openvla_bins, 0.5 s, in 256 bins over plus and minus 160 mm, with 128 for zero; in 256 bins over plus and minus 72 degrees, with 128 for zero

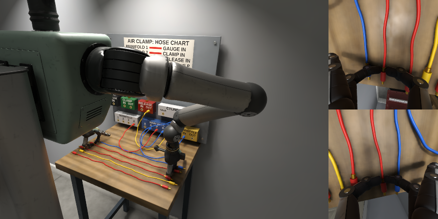R 43 299 880, 4 85 53, 39 -50 77, 4, tips 0 -13 129, 23 100 132, 0 9 132, -23 103 129. L -416 209 1068, 6 85 52, -50 47 -72, 8, tips 0 14 128, 23 -100 131, 0 -11 131, -23 -103 129. Base. Camera 604, 3 -93 -37

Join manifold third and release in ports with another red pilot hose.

128 128 128 128 128 128 0 128 142 116 128 120 135 128 104 106 128 121 134 128 128 128 128 128 128 0 128 114 118 128 138 136 128 148 112 128 136 135 128 128 128
